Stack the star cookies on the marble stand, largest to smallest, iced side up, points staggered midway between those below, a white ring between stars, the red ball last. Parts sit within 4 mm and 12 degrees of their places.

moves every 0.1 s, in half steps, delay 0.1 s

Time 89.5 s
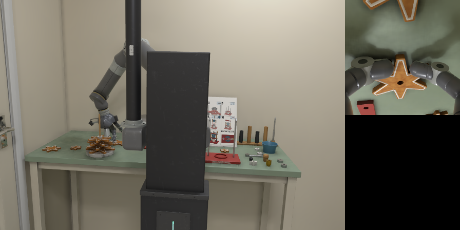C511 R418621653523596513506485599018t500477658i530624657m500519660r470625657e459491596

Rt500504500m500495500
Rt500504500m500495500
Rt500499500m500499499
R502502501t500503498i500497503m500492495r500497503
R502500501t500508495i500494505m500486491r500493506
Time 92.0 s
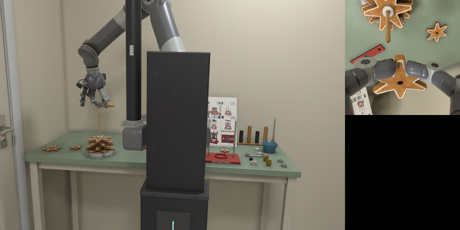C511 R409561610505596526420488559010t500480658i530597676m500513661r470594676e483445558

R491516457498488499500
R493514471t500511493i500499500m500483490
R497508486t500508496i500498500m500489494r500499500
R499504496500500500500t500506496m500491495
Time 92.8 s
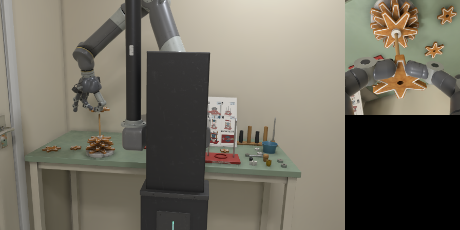C511 R406565599504596526414490550010t500479658i530594676m500513661r470593677e483444556

R500514500498502500500
R500518500
R500518500500502500500
R500518498
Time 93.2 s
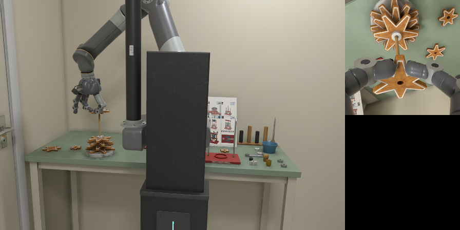C511 R406568599504597525415490551011t500479658i530594676m500513661r470594677e481445557

R500518498
R500526500
R500536500
R500550500
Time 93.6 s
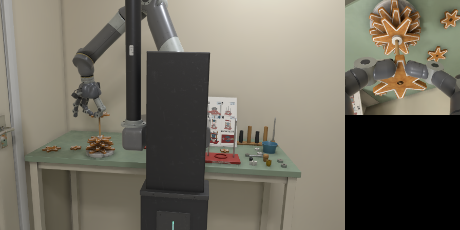C511 R406573599504597525415490551011t500479658i530594676m500513661r470594677e479447559

R500562500
R500568500t500507496i500501500m500490495
R500566500t500508496m500488494
R502556500t500509495m500486493
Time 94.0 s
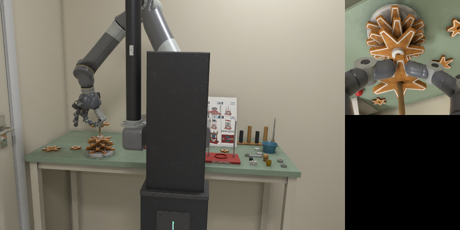C511 R406586599504597525415490552010t500479658i530594676m500513661r470594677e473452564

R502546500t500510494m500485491
R502534500t500512493m500483489
R500522500t500511494i500499500m500484490
R500510500t500509495m500486492
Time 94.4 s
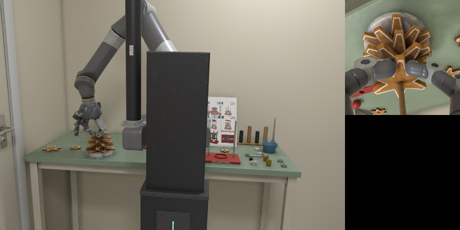C511 R406597599504597525415490552010t500480658i530595676m500513661r470594677e468456567

R500502500t500506496i500499501m500491495r500499500
hold
hold
Rt500503498m500495497r500501500
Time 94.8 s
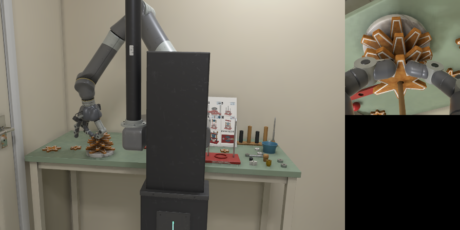C511 R406598599504597525415490551010t500480658i530594677m500513661r470593677e467457568

R500496500t500500501i500500499m500499500
R498486492t500498500m500501500
R498476484t500497500m500503500
R507462471500508500500t500493500i500510496m500510500r500508496
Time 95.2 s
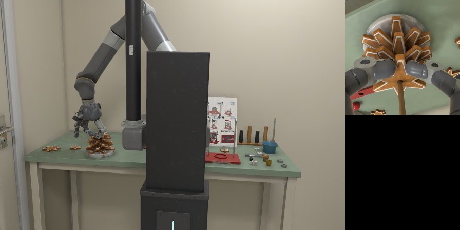C511 R405597598504597525415490551011t500479658i530593676m500513661r470594677e467456567

R521446462501516498500t500487499i500516492m500516499r500517491
R540436463503524497500t500491499i500520489r500520488
R559432471503530497500i500518488r500516489
R572436490503534495500i500514489r500514490
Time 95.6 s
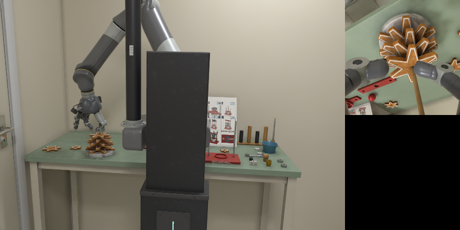C511 R410586591507596526421489560035t500469658i530609669m500527660r470609669e474449559

R579444511500534494500i500509493r500510492
R583460529500534494500t500500501i500505495
R587478542502536493500i500503498
R589500550502536493500r500502499
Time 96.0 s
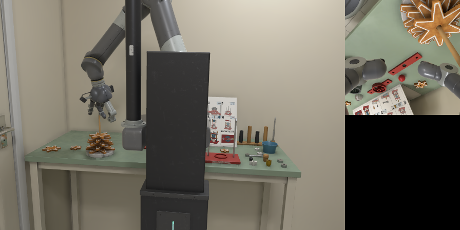C511 R427573593516595525438490578039t500467657i530623658m500530660r470623658e485442550

R587516551501534496500
R584532547500534494500
R581542544502534493500
R578550540502532493500
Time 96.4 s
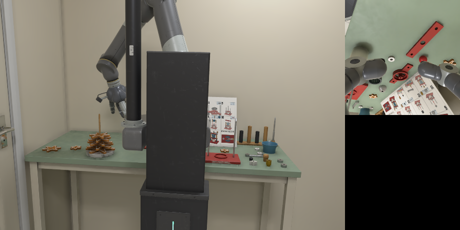C511 R447576603526594520461491592039t500468658i530625657m500530660r470625657e488442552

R577554536503532495500
R576558533503534495500e493524555
R576562531501534496500
R573568527501532496500
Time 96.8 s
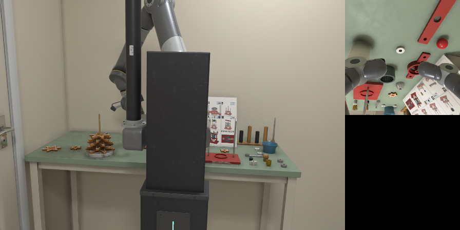C511 R464588611535593514486491599039t500468658i530625657m500530660r470625657e487446563

R571570521500532494500
R566570518501532496500
R562568518501528496500
R555560513500516498500
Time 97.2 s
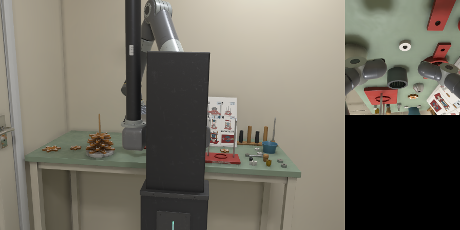C511 R480604616540591504511491599039t500468658i530625657m500530660r470625657e484455577

R543552508
R528540503502500500500
R515528500
R506514500
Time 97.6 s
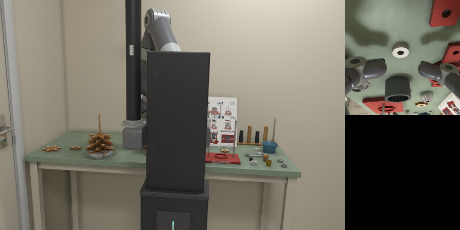C511 R490616618542591500519491598039t500468658i530625657m500530660r470625657e483462586

hold
hold
hold
R500508500t500505500m500496500
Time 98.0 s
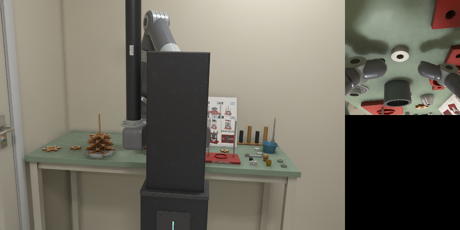C511 R491618618542591501519491598039t500468658i530625657m500530660r470625657e482463587

R500514500t500512500m500488500
R500516500t500512500m500488500
R500512500t500510500m500488500
R500506500t500507500m500495500
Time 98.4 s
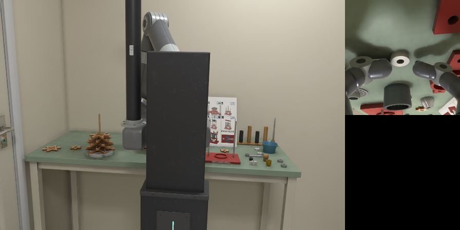C511 R490620619542591501519491598021t500476658i530625657m500521660r470625657e481465588

Rt500495499m500498499
Rt500496498i500498502m500495497r500497503
Rt500497498i500494505r500493506
Rt500502499i500493506m500495499r500493506
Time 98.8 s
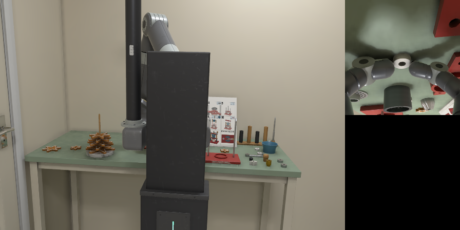C511 R490621619542591501519491598018t500476658i530624657m500518660r470624657e480466588

Ri500494505r500494505
R500490498i500493505r500494505
R498476499t500503499
R495466495500498500500t500504499i500495504m500494498r500497502
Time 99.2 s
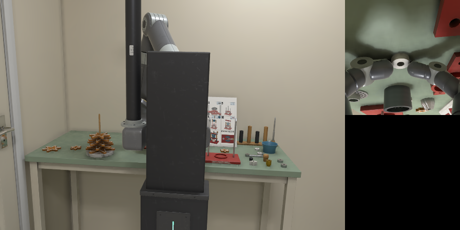C511 R490620618542591501519491598017t500476657i530616664m500516660r470616664e481465588

R490460492500494500500t500505498i500493505r500498501
R481446488500486500500m500492496r500497502
R471434484500476500500t500505498i500496502m500492496r500499501
R458426482500468500500i500497502
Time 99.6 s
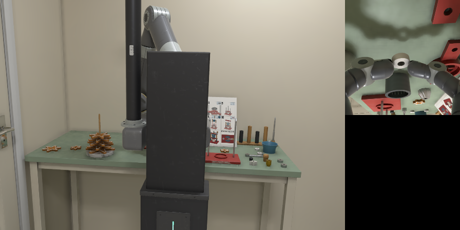C511 R488611617541591503513490599016t500477658i530608670m500516661r470608670e483458581

R444426481500466500500i500496502r500501499
R432434484500466500500i500495503
R422444486500466498500
R417450490500464498500i500496502r500496502
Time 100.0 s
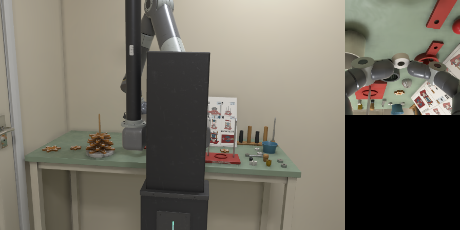C511 R476595613538591514487490599016t500477658i530603673m500516661r470608670e486448566

R414450493500464500500
R416450494500466500500r500495503
R417448496498466500500i500498501r500495503
R417448496498464500500
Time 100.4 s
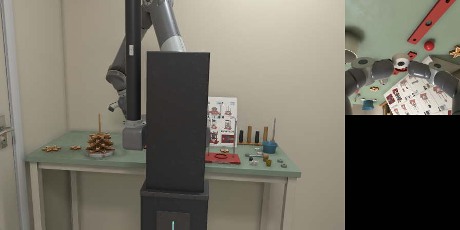C511 R457583612534591525461490591016t500477658i530600675m500516661r470604672e485444558

R419446496500464500500
R418448494500466500500
R414452495500466502500
R412460493500464502500
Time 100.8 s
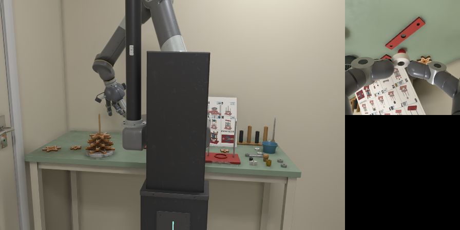C511 R438571611526591532437490577016t500477658i530598675m500516661r470600674e485443553

R414470493500466500500
R422482493500472500500
R434492492500478502500
R451498494500486502500
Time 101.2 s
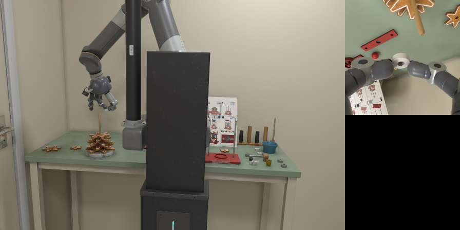C511 R419564609517591538420490559016t500477658i530598675m500516661r470600674e482444553

R466500496
R483502498
hold
hold
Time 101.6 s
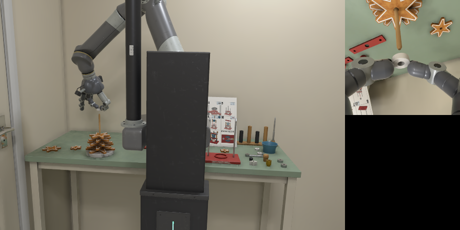C511 R411565608514591539417490554016t500477658i530598675m500516661r470600674e478445554

hold
R500508500500500502500
R500516498
R501520498502500501500
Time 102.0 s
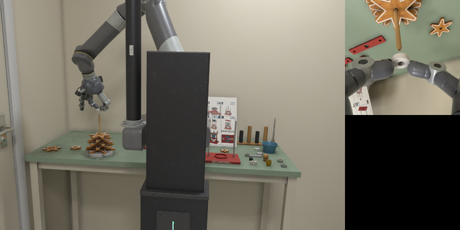C511 R411565608513591539417489554016t500477658i530598675m500516661r470600674e478445554

R502520500
R500520500
R500524500
R500538500
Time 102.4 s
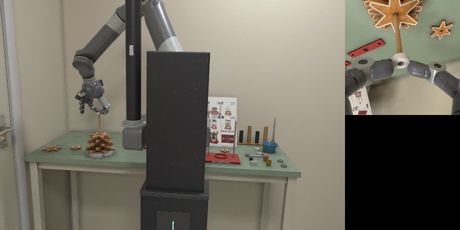C511 R411570608513591540417488554016t500477658i530598675m500516661r470600674e477446556

R500552500
R500566500e473526532
R500574500t500504499i500499500e469530532
R500568500t500502500i500500499m500494497r500501499
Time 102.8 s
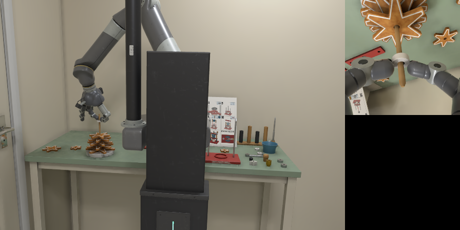C511 R411581608513591540417488554016t500477658i530598675m500516661r470600674e471451560

R500556498i500504497m500495497r500504497
R500538498t500503499i500506497m500494497
R502524500t500503499m500495498
R502512500i500505498m500496498r500502498
